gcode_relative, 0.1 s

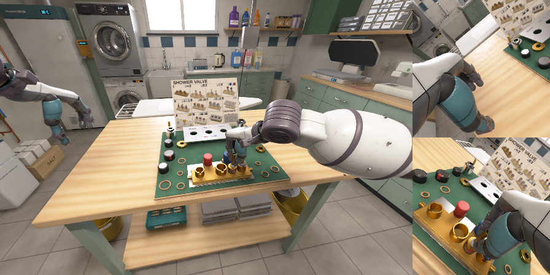R 656 -193 98, 8 3 -100, 96 26 8, 0, tips 22 42 153, 25 69 155, 9 55 92. L 722 318 236, 1 0 -100, -98 18 -1, 75, tips 21 -11 154, 30 -105 155, 6 -106 154. Base. Head -10 33. Camera 238 -15 481, 83 -14 -55, -17 -99 0

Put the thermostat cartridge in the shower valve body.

T1 G91 G1 X0.0 Y0.0 Z5.9
T2 G91 G1 X0.0 Y0.0 Z0.0 A0.0 B0.0 C0.0 S75.1
